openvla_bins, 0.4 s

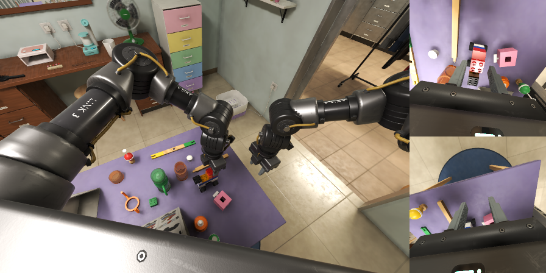R 217 127 660, 0 61 79, 44 71 -54, 46. L 31 130 659, 0 60 80, 43 72 -55, 46. Base. Camera 750, 0 -60 -80

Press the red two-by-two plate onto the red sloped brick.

128 128 128 128 128 128 106 129 90 75 128 157 166 107 128 128 128
